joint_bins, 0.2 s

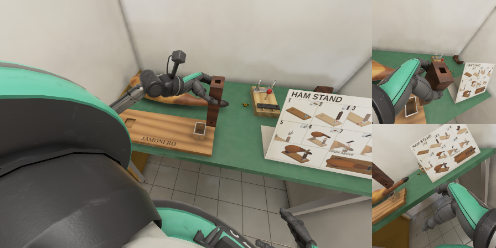R joints -57 12 5 131 92 -28 -18, 241 -120 98, 23 86 -45, 97 -26 0, 96, tips 15 -12 123, 21 106 124, 4 106 125, -13 107 122, -28 104 102. L joints -17 46 13 135 52 -46 68, 444 208 277, 33 -77 -54, -92 -39 -1, 54, tips 14 -12 124, 24 -81 126, 6 -81 125, -10 -43 56, -22 -42 51. Torso joints 328. Base. Head 37 49. Camera 82 48 599, 48 40 -78, 61 -79 -3

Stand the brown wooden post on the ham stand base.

128 128 128 128 128 128 128 255 128 128 128 128 128 128 128 128 128 128 128 128 128 128 128 100 122 154 131 144 135 112 105 128 128 128 128 128 128 128 128 128 128 128 128 128 128 128 128 128 128 128 128 128
